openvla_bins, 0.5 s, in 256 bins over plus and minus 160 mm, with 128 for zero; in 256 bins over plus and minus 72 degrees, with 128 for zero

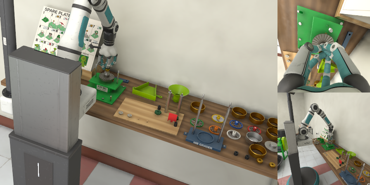R -185 -145 2011, -13 83 54, 85 -18 49, 12, tips 0 -15 145, 7 -12 143, 11 -3 139, 9 12 139, 1 3 136. Base. Camera 1119, 13 -84 -53

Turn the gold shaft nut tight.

128 128 128 120 181 161 1 128 111 138 149 122 143 140 144 143 118 142 143 115 124 141 128 128 128
